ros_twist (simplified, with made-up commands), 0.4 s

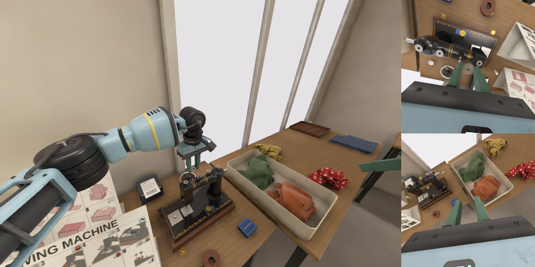R 376 -409 1249, 66 17 -73, 24 -97 -1, 30. L 535 38 1099, -1 1 -100, -60 80 1, 27. Base. Camera 117 1 1464, 89 2 -45, 2 -100 0

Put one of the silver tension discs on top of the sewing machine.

right_twist: {linear: {x: 0.000, y: 0.000, z: 0.000}, angular: {x: 0.00, y: 0.00, z: 0.00}}
right_gripper: {position: 0.030}
left_twist: {linear: {x: 0.027, y: -0.036, z: -0.050}, angular: {x: 0.00, y: 0.00, z: -0.09}}
left_gripper: {position: 0.022}
cmd_vel: {linear: {x: 0.000, y: 0.000}, angular: {z: 0.000}}
